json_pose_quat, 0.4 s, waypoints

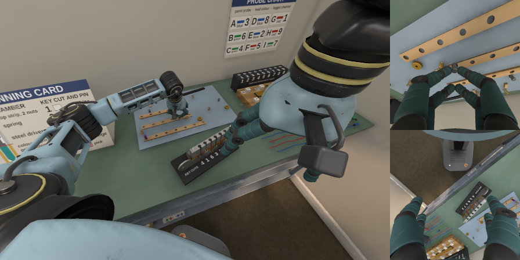R 282 -43 365, 0 0 -100, 0 100 0, 112, tips 19 -66 131, 19 66 131, -19 66 131, -19 -66 131. L 587 282 81, 33 10 -94, -30 95 0, 7, tips 18 11 131, 19 -13 131, -19 -7 129, -19 7 129. Base. Head 20 50. Camera 126 28 572, 60 22 -77, 34 -94 0
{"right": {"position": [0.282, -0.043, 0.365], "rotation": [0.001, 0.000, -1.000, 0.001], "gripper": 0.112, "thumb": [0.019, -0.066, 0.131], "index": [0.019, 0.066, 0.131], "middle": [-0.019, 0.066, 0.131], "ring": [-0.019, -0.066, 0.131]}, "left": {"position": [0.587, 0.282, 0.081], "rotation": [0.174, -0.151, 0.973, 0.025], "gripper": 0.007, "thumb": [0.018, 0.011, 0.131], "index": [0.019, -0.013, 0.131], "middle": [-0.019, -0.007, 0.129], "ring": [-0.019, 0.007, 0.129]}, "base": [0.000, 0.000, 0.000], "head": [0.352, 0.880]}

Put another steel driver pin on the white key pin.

{"right": {"rotation": [0.000, 0.000, -1.000, 0.000]}, "left": {"position": [0.529, 0.204, 0.135], "rotation": [0.175, -0.029, 0.984, 0.005], "gripper": 0.000, "thumb": [0.018, 0.008, 0.130], "index": [0.019, -0.008, 0.129], "middle": [-0.019, -0.008, 0.130], "ring": [-0.019, 0.010, 0.129]}}
